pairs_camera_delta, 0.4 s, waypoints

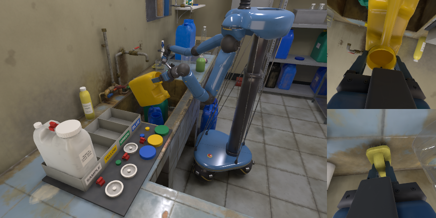R -41 -492 2032, -48 69 54, -18 53 -83, 24. L -37 -205 1192, -67 8 74, -60 54 -60, 76. Base. Camera 1039, -1 -85 -53

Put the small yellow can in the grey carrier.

R: position x=+0 y=+1 z=+1 rotation rx=+0.1 ry=-0.1 rz=-0.1 grip=+36 | L: position x=+0 y=-1 z=+0 rotation rx=-0.1 ry=+0.2 rz=+0.5 grip=-10 | base forward=+0 left=+1 turn_left=+0.0
